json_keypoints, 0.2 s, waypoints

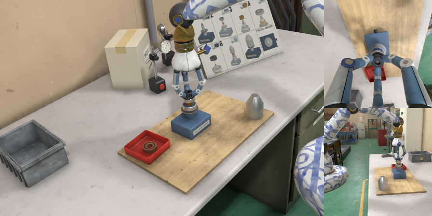R 582 -119 160, 1 0 -100, -52 85 -1, 24, tips 0 -21 146, 17 9 145, -17 10 146. Base. Camera 190 803 736, 40 -75 -53, -91 -40 -12
{"arm": {"points": [580.8, -118.7, 280.3, 593.6, -137.7, 160.5, 570.9, -100.2, 160.1], "thumb": [0.0, -20.6, 146.4], "index": [16.9, 9.2, 145.3], "middle": [-17.5, 9.6, 145.8]}, "base": [0.0, 0.0, 0.000]}

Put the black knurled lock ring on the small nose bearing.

{"arm": {"points": [580.3, -117.5, 280.3, 575.5, -130.8, 160.2, 587.4, -103.5, 160.4], "thumb": [0.0, -10.1, 142.1], "index": [7.0, 5.3, 140.3], "middle": [-6.2, 1.3, 139.9]}}
